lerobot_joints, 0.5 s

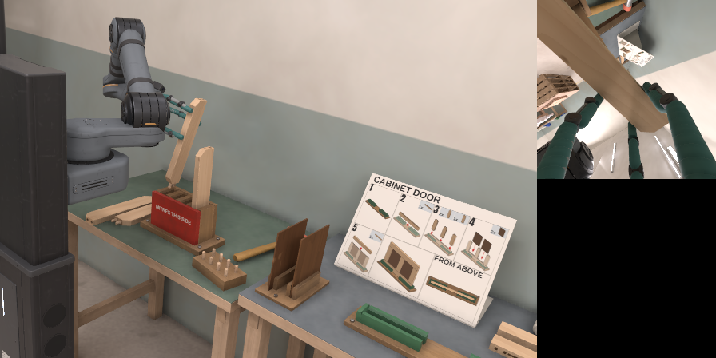R joints 23 -87 48 102 -85 132 104, 425 -1 1100, 18 -97 -19, 96 21 -16, 84. Torso joints 791. Base. Camera -655 -1073 1503, 77 54 -34, 60 -79 12
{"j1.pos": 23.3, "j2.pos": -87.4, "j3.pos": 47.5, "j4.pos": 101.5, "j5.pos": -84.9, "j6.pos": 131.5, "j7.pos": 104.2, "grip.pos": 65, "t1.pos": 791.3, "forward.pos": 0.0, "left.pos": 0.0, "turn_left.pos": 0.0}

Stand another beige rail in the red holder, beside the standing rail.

{"j1.pos": 20.9, "j2.pos": -79.3, "j3.pos": 57.5, "j4.pos": 99.0, "j5.pos": -89.7, "j6.pos": 140.8, "j7.pos": 111.4, "grip.pos": 47, "t1.pos": 791.4, "forward.pos": 0.0, "left.pos": -0.3, "turn_left.pos": 0.0}
